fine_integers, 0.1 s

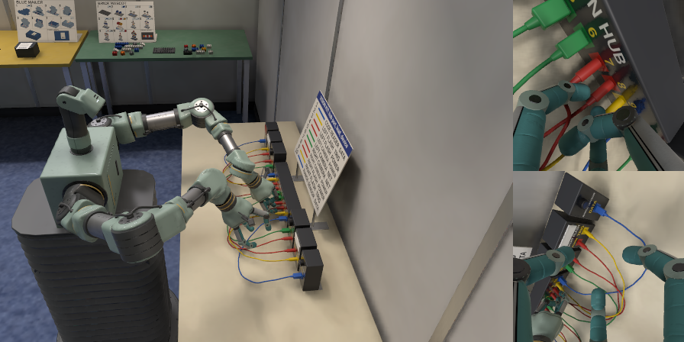R 550 -257 222, 57 -1 -82, -82 1 -57, 59, tips 0 -37 146, 32 19 146, -32 18 147. L 673 43 51, 58 0 -82, 82 0 58, 27, tips 0 -28 101, 17 -9 144, -15 -9 143. Base. Camera 397 -1129 1127, 13 79 -60, 99 -13 4
54973,-25662,22234,-18610,18920,-5928,5862,0,-3726,14627,3232,1876,14640,-3240,1849,14658,67302,4330,5072,18705,18689,5911,2691,0,-2817,10097,1659,-927,14398,-1464,-900,14331,0,0,0

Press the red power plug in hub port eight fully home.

54938,-25664,22261,-18607,18916,-5932,5906,0,-3672,14607,3215,1883,14632,-3199,1808,14653,67226,4313,5089,18702,18680,5913,2135,0,-2805,10096,1338,-717,14629,-949,-545,14491,18,1,-1
